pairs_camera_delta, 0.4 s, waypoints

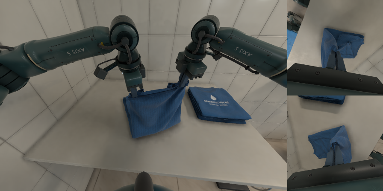R 165 -53 451, -4 64 77, 30 74 -60, 4. L -38 -10 398, 4 63 78, -29 -74 61, 5. Base. Head 0 36. Camera 1302, 0 -81 -59

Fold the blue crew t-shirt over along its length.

R: position x=+19 y=+22 z=-30 rotation rx=-0.4 ry=+1.4 rz=+1.0 grip=+1 | L: position x=+16 y=+17 z=-25 rotation rx=-0.1 ry=+1.3 rz=+0.9 grip=+1 | base forward=+29 left=+5 turn_left=+1.5 | head pan=+0.1 tilt=+0.0
